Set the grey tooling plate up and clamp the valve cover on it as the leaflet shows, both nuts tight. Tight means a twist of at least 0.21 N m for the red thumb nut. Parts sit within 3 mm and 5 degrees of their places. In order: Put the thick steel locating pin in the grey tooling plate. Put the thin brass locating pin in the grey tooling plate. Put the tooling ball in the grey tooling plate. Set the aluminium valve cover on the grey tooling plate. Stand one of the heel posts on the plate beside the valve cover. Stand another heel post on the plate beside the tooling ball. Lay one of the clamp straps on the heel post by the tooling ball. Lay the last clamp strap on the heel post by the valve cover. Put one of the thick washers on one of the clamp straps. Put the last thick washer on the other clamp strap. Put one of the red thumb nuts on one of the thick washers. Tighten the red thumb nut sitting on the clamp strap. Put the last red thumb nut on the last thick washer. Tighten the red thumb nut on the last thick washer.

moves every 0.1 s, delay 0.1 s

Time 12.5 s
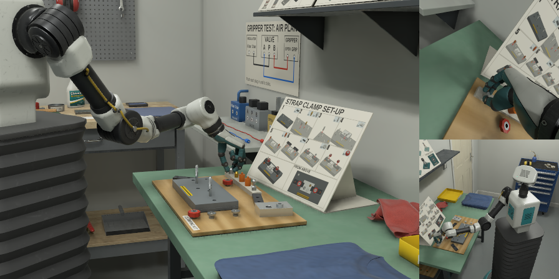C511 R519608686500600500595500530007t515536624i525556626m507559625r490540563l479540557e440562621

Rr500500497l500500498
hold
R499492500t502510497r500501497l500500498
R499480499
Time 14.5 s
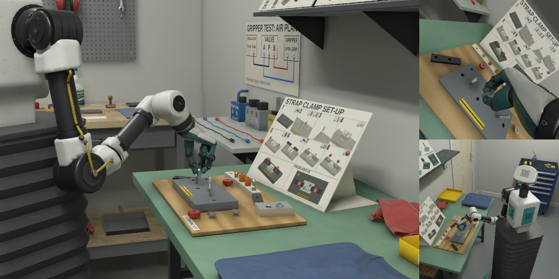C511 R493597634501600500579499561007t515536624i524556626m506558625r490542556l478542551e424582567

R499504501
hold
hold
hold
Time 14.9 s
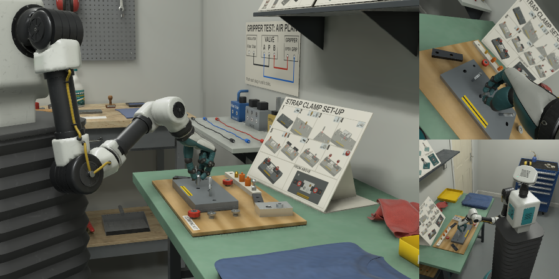C511 R493600634500600500579500561007t515536624i524557626m506558625r490542556l478542551e423582566

hold
R499499501
Rt500510497r500501500
hold
hold
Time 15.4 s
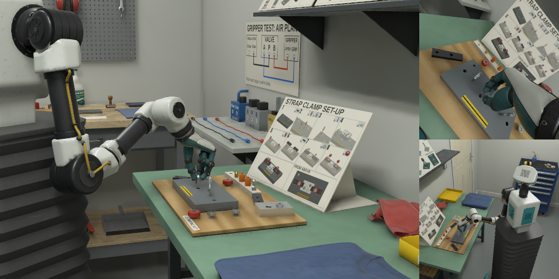C511 R493600634500600500579500561007t515536624i524556626m506558625r490543556l478542551e423582566

hold
R500499501
R500500501
hold
hold
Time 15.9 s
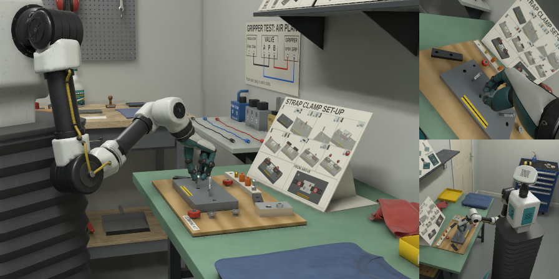C511 R493601634500600500579500561007t515536624i524556626m506558625r490543556l478542551e423582566

hold
R499501502
R499503503
R499504502
R499503501
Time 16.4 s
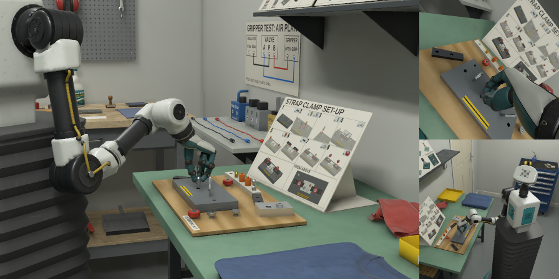C511 R493602634500600500579500561007t515536624i524556626m506558625r490543556l478542551e422582566

R499504500
R499504500
hold
hold
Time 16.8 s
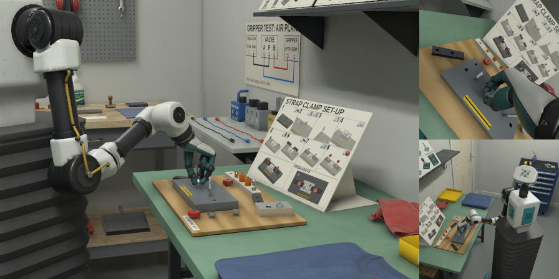C511 R493604634500600500579500561007t515536624i524556626m506558625r490543556l478542551e422582566

hold
R499503501
R499506501t500508498i499495499m500496498
R499505501t500503499i500498499m500499499
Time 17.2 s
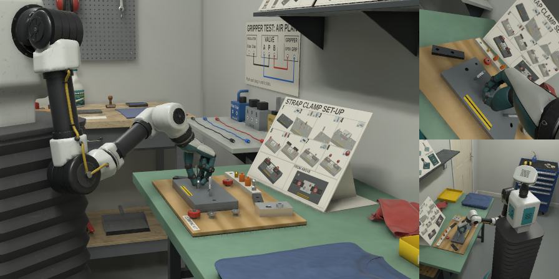C511 R493605634500600500579500561007t515536624i524556626m506558625r490543556l478542551e421582566

Rt500499500i500501500m500501500
Rt500497500i500504500m500504500
Rt500495500i500506500m500505500
Rt500491500i500511500m500509500r500498504l501498503
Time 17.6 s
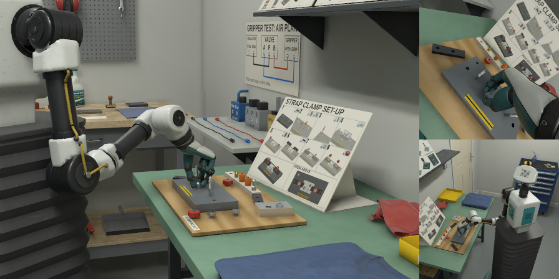C511 R493606634500600500579500561014t515532624i524560626m506561625r490543556l478542551e421582565

Rt500494500i500508500m500506500r500499504l500499503
Rt500497500r500498507l501498506
Rr500500504l500499503
Ri500499500r500500504l501498503
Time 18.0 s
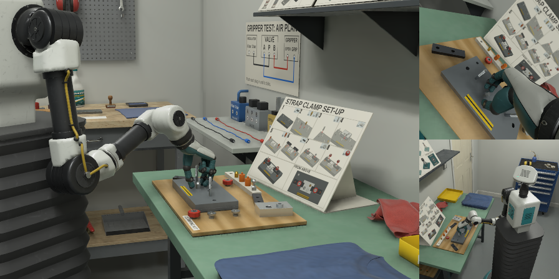C511 R493606634500600500579500561026t515526624i524567626m506567625r490541561l478540555e421582565

Rr500500502l501499503
Rr500500502
Rr500500502
Rl500500501
Rr500499501
hold
R500491501
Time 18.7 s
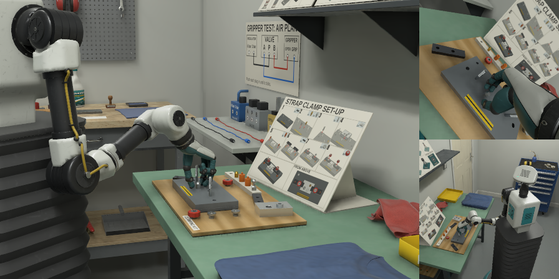C511 R493606634500600500579500561026t515526624i524566626m506567625r490541566l479539559e421582565

R500476501
R506467509
R515471522500502500500
R525482536500504500500
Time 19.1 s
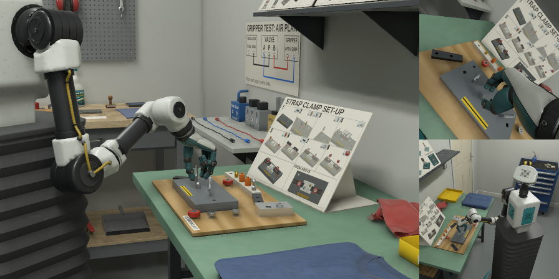C511 R494599635500600500579500561026t515526624i524566626m506567625r490540566l479539559e424582568

R531493546500506500500
R534501550500506500500
R535503551500506499500
R535503549500506499500
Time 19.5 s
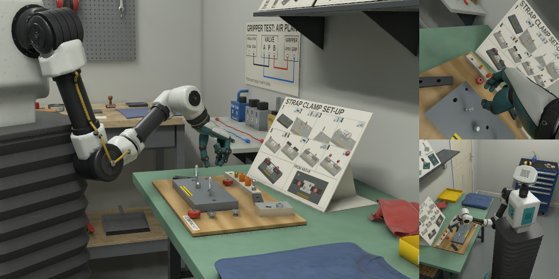C511 R506595652499600500583501555026t515527624i524566626m506567625r490540566l479539559e433578589

R534503549500506499500
R528507540501506499500
R518513527501504499500
R508515513
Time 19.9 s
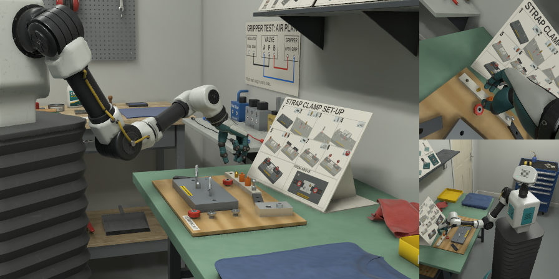C511 R520597671499600500588501548026t515527624i524566626m506567625r490540566l479539559e442569608

R502509504
R499504500
hold
hold
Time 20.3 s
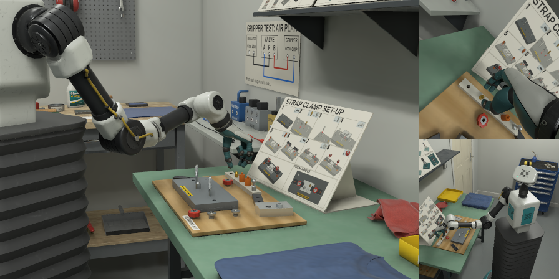C511 R523602675500600500588500547026t515527624i524566626m506567625r490540566l479539559e443567610

R499499500
hold
hold
hold
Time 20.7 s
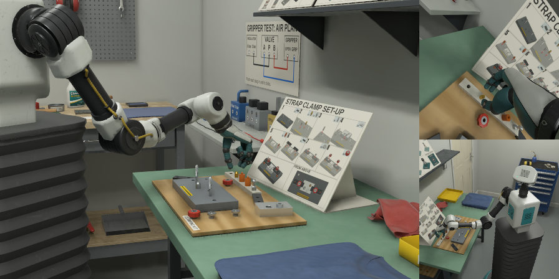C511 R523602675500600500588500547026t515527624i524566626m506567625r490540566l479539559e443567610

hold
hold
R498498499
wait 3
R499504499
R500510498t500505500i500495500m501496500
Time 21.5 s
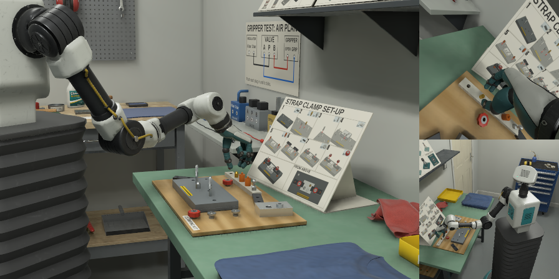C511 R523603675500600500588500547026t515527624i524566626m506567625r490540566l479539559e443568610

R499514498
R499512499m500495500
R498507500t501504499i499497499m500498499
Rt501500500i499500500m499500500
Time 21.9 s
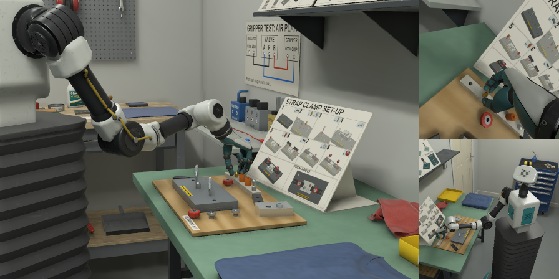C511 R523608674500600500588500547016t515531624i524562626m506563625r490540566l479539559e442568609

Rt500500501i500501500m500499500
Rt500503500i500496500m500496500
Rt500505500m500496500
Rt500506500i500495500m500496501
Rt500505500i500495500m500496500
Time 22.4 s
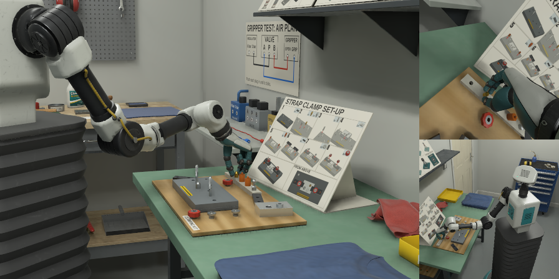C511 R523608674500600500588500547009t515535624i523558625m506559625r490540566l479539559e442568609

Rt499500500i500498500m500495500
Ri500500499m500494500
Rt500506498i499497499m500499499
Rt501512497i499496499m500499498r500500498l500501498
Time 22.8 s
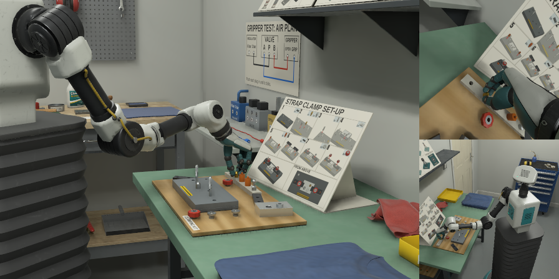C511 R523608674500600500588500547006t515535625i524556626m506555626r490540566l479539559e442568609

Rt501510497r500500497l501500497
Rt501509497i499495498m500497498l501501497
Ri499494498m500496498r500500497l501501497
Rr500500497
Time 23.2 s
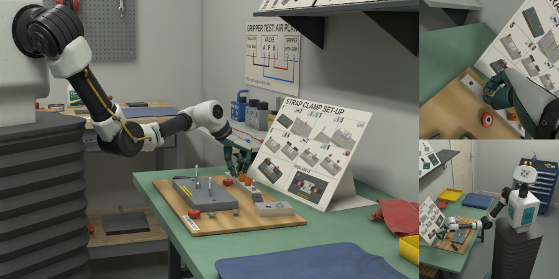C511 R523608674500600500588500547004t515538624i524556626m506557625r490540563l479539557e442568609

Rt501509497l500500498
Rr500500497l500500498
R499492500m499496498l500500498
R499480500t502510497i499494498r500501497l500501498
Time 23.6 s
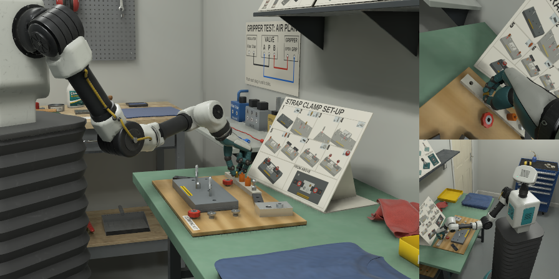C511 R523608674500600500588500547004t515538624i524556626m507557625r490540560l479540554e442568609

R498471498m500495498l500501498
R496468494m500496499r500501498
R491473483i498493497r500501499l500501499
R484482468r500501499
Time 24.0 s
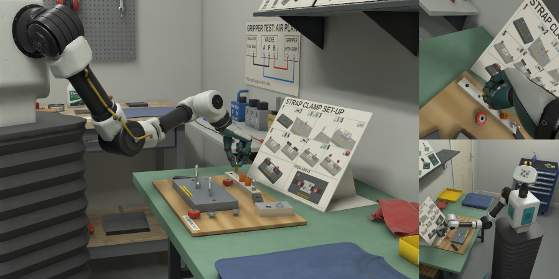C511 R522599673500600500588500547003t515538624i525556626m506556625r490541557l478541551e443568609

R478491455t502511496i498492497m500496498r500501499
R475497449r499501499
R475500447
R474501447t502511497
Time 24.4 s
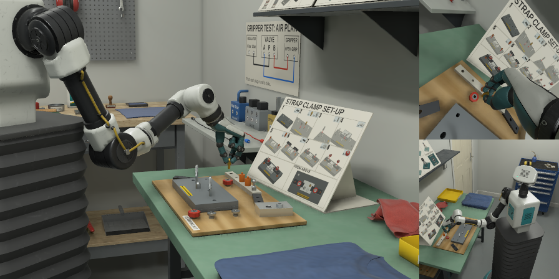C511 R515594657501600501588499547003t515538624i525556625m506555625r490542556l478542551e438575595

R474500448
R475501448
R479505457
R486512472
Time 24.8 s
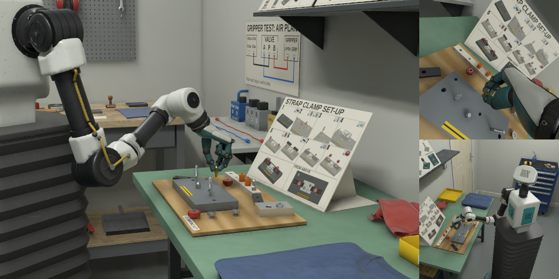C511 R504595633501600500588499547003t515538624i525556625m506555625r489542556l478542551e432580565

R493514486
R497510496
R499504501
hold
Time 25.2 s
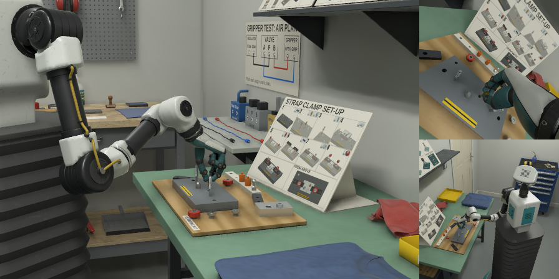C511 R501600627500600500588499547003t515538624i525556625m506555625r489542556l478542551e430579559

hold
hold
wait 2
Ri497491497m500497499r500501500
hold
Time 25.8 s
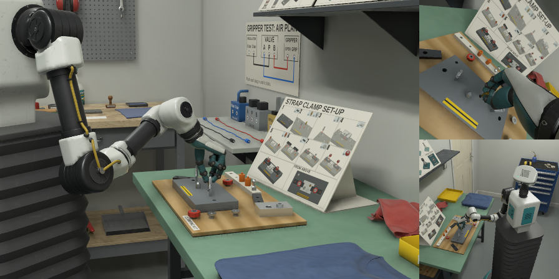C511 R501601627500600500588500547003t515538624i525556625m506555625r489542556l478542551e430579559

R499499501
R500500502
hold
hold
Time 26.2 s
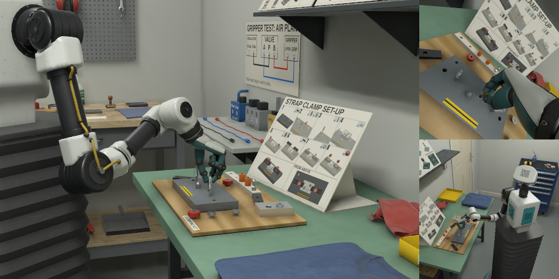C511 R501601628500600500588500547003t515538624i524556626m506555625r490543556l478542551e430580560

hold
R498500501
R498502501
R498504501
R499504500
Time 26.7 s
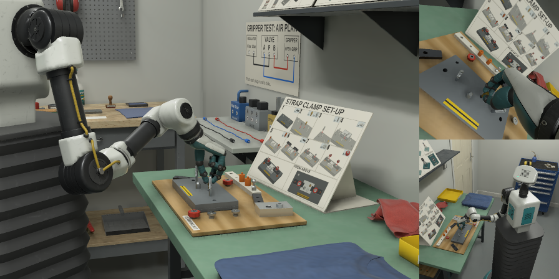C511 R501602628500600500588500547003t515538624i524556626m506555625r490543556l478542551e429580560

R499504500
R499504501
hold
hold
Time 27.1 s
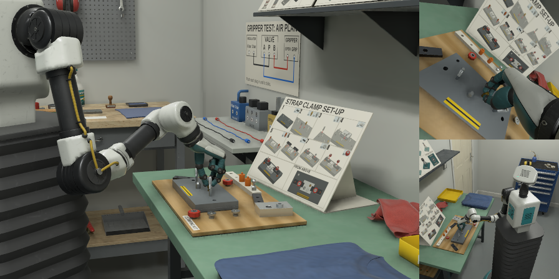C511 R501604628500600500588500547003t515538624i524556626m506555625r490543556l478542551e428580559

hold
R499503501
R499506501t502508497i498493497m500498499
R499505500t501503499i499498499m500499500
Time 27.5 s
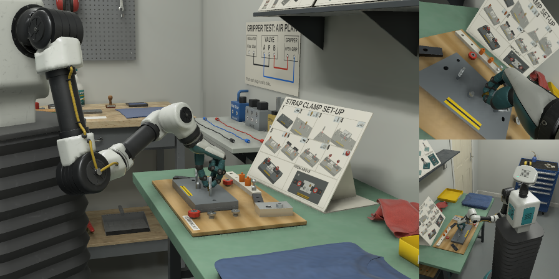C511 R501604628500600500588500547003t515538624i524556626m506555625r490543556l478542551e428580560

Rt500499500i500501500m500501500
Rt500497500i500503500m500504500
Rt500495500i500505500m500506500
Rt500491499i500510499m500511500r500498503l500498504
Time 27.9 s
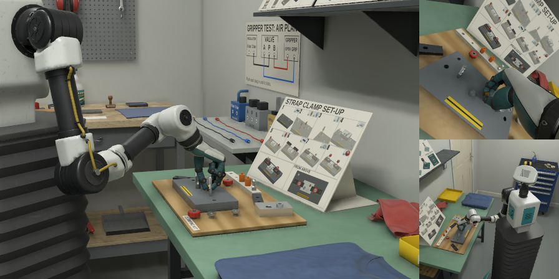C511 R501606628500600500588500547007t515536625i524558626m506557625r490543556l478542551e427580559

Rt500493500i500508500m500507500r500499503l500499503
Ri500504500r500498507l501498506
Rt500499500r500500504
Rr500500504l500500503
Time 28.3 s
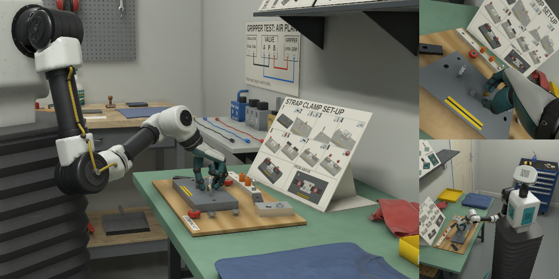C511 R501606628500600500588500547023t515528624i524566625m506566625r490541560l478540555e427580559

Rr500500502l500500502
Rr500500502
hold
Rr500499501l501500501
R500491501t500497500i500502500m500502500r500499501
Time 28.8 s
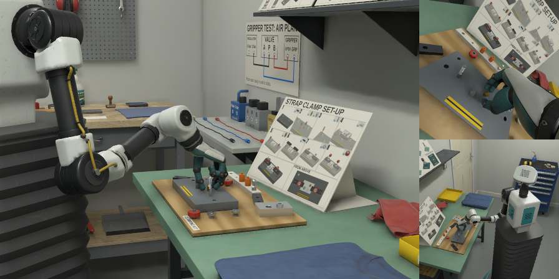C511 R501606628500600500588500547023t515528624i524566625m506566625r490541565l478539559e427580559

R500477501
R508468504
R521468509
R536477513
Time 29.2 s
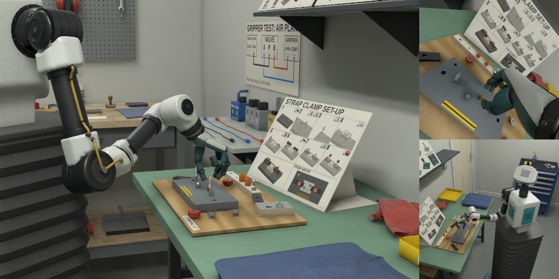C511 R503597628500600500588499547027t515526624i524567625m506568625r490540566l479539559e431579560

R548489517
R553497518
R554499519
R544503516
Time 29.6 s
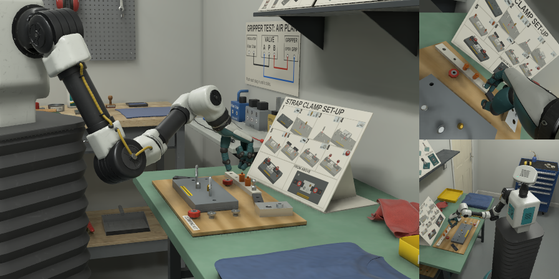C511 R523594635499600500588500547028t515525624i524568625m506568625r490540566l479539559e448574568

R528511510
R513514505
R503509502
R499503500
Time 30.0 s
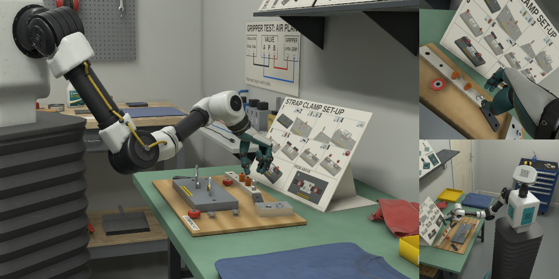C511 R534598639499600500588501547028t515525624i524568625m506568625r490540566l479539559e455571576

hold
hold
hold
hold
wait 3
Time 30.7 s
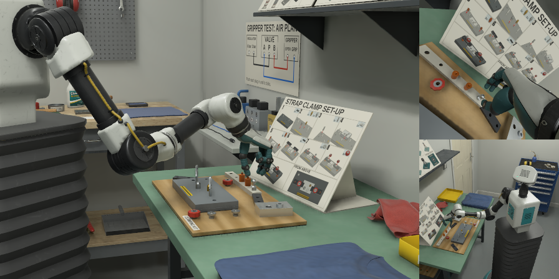C511 R534599639500600500588500547028t515525624i524568625m506568625r490540566l479539559e454571576

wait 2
R499504499
R499511498499501500500t500505500i500495500m500496500
R499514499
R498512500500500500500m500496500
R498507500t500503499i500498499
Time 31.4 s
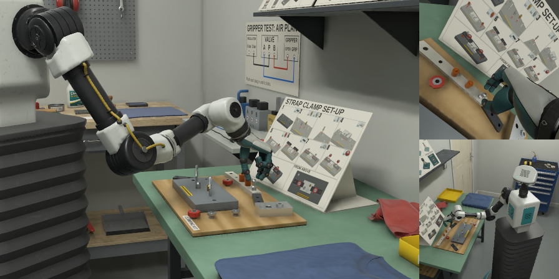C511 R534603638500600499589500546021t515529624i524564626m506565625r490540566l479539559e453572576

Rt500501500i500499500
Rt500502500i500498500m500499500
Ri500497500m500496500
Rt500503500i500495500m500496500
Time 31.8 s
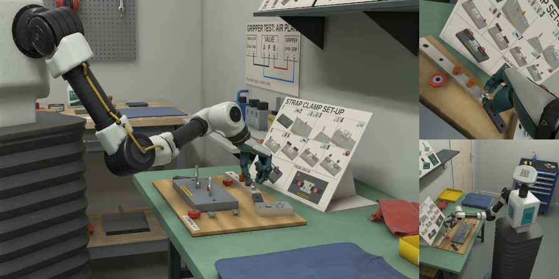C511 R534605638500600500589500546017t515531624i524562625m506563625r490540566l479539559e453572576

Rt500503500i500495500m500496500
Rt500503500i500495500m500495500
Rt500501500i500499500
Rt500498500m500495500
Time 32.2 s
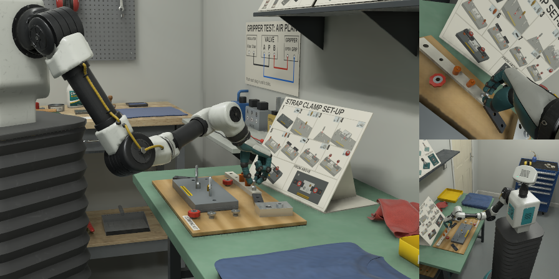C511 R534605638500600500589500546009t515534624i524557626m506557625r490540566l479539559e453572576

Rt500502500i500498500m500500499
Rt501507499i499495499m500499499r500500499l500500499
Rt500507498i499496499m500500499r500500497l500500497
Rm500498499
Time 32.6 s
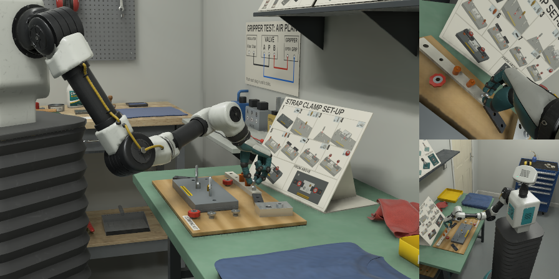C511 R534605638500600500589500546008t515533625i524556626m506556625r490540565l479539559e453572576

Rr500500497
Rr500500497l501501498
Rt501506499l501501498
Rr500501497l501501498
R499492500i499496498l500501498
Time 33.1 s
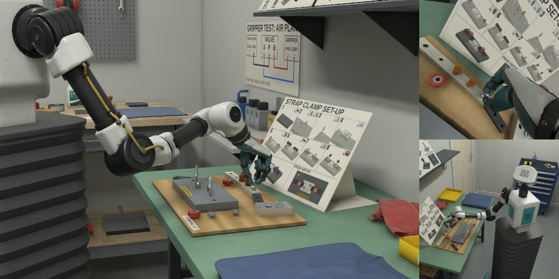C511 R534605638500600500589500546008t515534624i524556626m506556625r490540561l479540555e453572576

R499480500r500501498
R497470502r500501498l500501498
R493467504500498500500t502507498
R482473510500495500500
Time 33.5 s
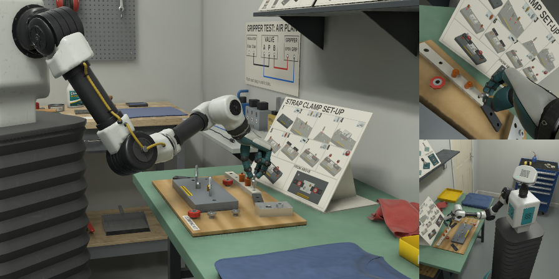C511 R534599638500600500589500546007t515534624i524556625m506556625r490541558l478541553e454571576

R468483519500491500500r500501499
R456493526500488500500t501507498i499495499m500497499
R450498530500486500500
R448500530500485500500
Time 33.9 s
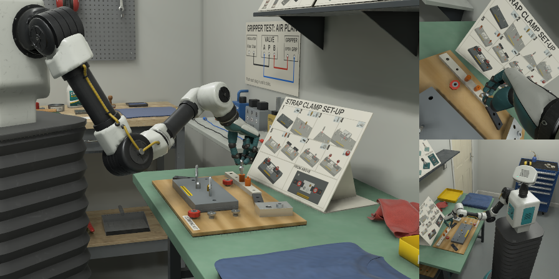C511 R520591647500600500581500558007t515535624i524557626m506556625r490543557l479542552e445575583

R449500530500485500500l500500499
R457505525500488500500t501508498i499495498r500500499
R472512516500492501500
R486514508
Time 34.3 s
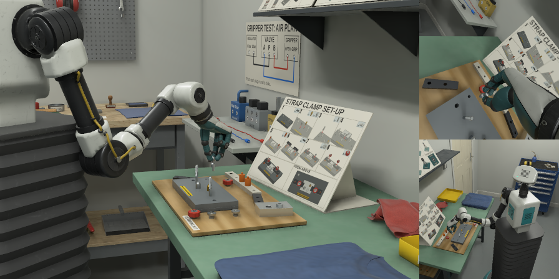C511 R502592657501600500570500571007t515535624i524556626m506556625r490543557l478542551e433578591

R495509502
R498504500500500500500
R499501500
hold
